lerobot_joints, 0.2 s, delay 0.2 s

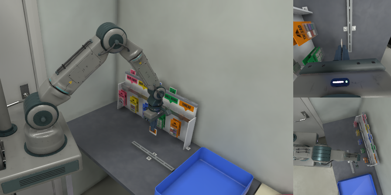R joints 3 41 1 105 0 32 70, 573 -19 149, 3 1 -100, -95 -30 -3, 3. Torso joints 608. Base. Camera -15 -847 906, 47 73 -50, 86 -50 8
{"j1.pos": 2.7, "j2.pos": 41.1, "j3.pos": 0.5, "j4.pos": 104.7, "j5.pos": 0.4, "j6.pos": 32.3, "j7.pos": 69.8, "grip.pos": 2, "t1.pos": 608.5, "forward.pos": 0.0, "left.pos": 0.0, "turn_left.pos": 0.0}

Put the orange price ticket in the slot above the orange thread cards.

{"j1.pos": 5.1, "j2.pos": 38.1, "j3.pos": 2.9, "j4.pos": 91.8, "j5.pos": 0.1, "j6.pos": 44.9, "j7.pos": 69.5, "grip.pos": 0, "t1.pos": 607.8, "forward.pos": -0.1, "left.pos": 0.0, "turn_left.pos": 0.0}
